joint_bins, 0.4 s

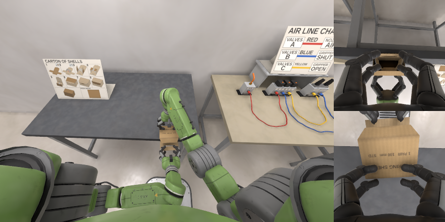R joints -27 -8 73 44 118 155 49, 441 2 56, -14 0 -99, -4 100 0, 46, tips 18 -31 131, 18 32 130, -18 32 130, -18 -32 130. L joints -83 -35 27 110 -14 -118 28, 309 -6 21, 80 7 -60, -8 100 1, 40, tips 18 28 147, 18 -28 146, -18 -28 147, -18 28 146. Torso joints 713. Base. Head 2 54. Camera 103 3 701, 59 2 -81, 4 -100 0

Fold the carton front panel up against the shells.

130 135 130 114 125 134 122 113 128 127 128 128 129 128 128 128 128 128 128 128 89 144 106 85 96 117 194 81 128 128 128 128 128 128 128 129 128 128 128 128 128 128 128 128 128 128
